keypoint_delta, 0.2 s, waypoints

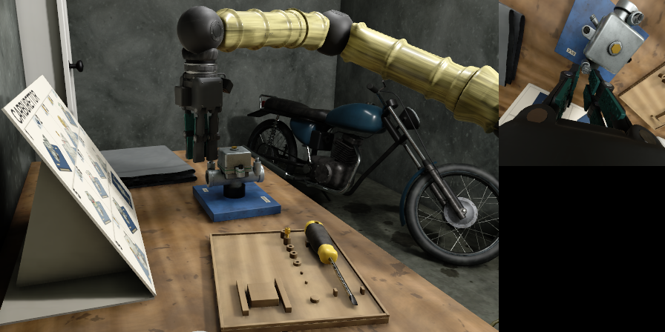R -93 224 862, -1 100 0, 56 0 -83, 19. Camera 1164, 0 28 96, 100 -1 0

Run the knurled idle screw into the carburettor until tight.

R500500500500500500500500500
